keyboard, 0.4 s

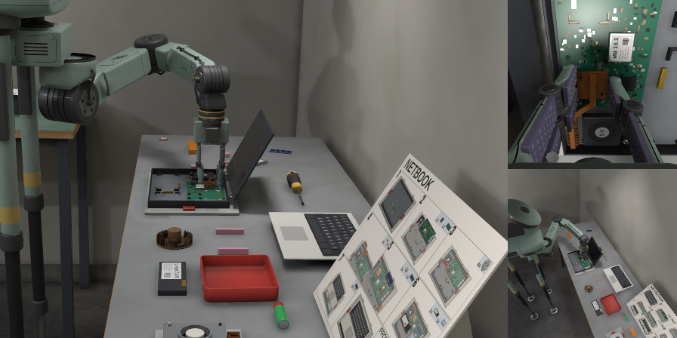R -87 556 1849, 0 100 0, -100 0 -9, 32. Base. Camera 592, 1 28 96, 100 -4 0

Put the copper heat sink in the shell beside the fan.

> r1 z10
